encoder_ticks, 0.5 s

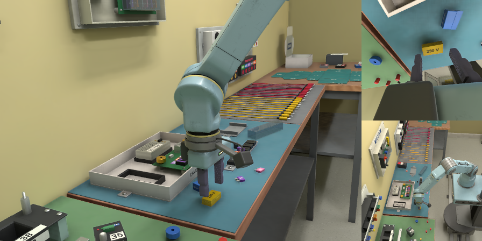R joints -50 48 -20 101 16 41 10, 483 315 34, 0 0 -100, -10 -99 0, 51. Torso joints 521. Base. Camera 230 855 342, 47 -84 -27, -88 -47 -6
1478,2599,1823,3197,2226,2512,2163,51,521,0,0,2048

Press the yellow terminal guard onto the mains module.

1489,2625,1836,3197,2246,2481,2165,51,521,0,0,2048
